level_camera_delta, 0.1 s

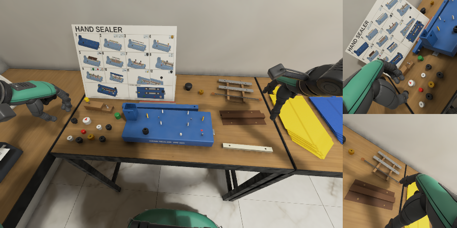R 324 359 325, -1 100 1, 25 -1 97, 96, tips 15 -12 123, 23 106 124, 6 106 125, -10 40 66, -21 39 60. L -345 339 274, -12 99 7, -43 1 -90, 28, tips 15 -25 124, 24 -68 125, 6 -68 125, -10 -40 66, -22 -39 59. Base. Head 4 43. Camera 494, -1 79 62, 100 1 0

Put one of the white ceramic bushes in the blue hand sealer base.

R500500500t500500500i500500500r500500500l500500500 L483532497501507503501t500501500i500500500m500500500r500499500l500500500 B500500500
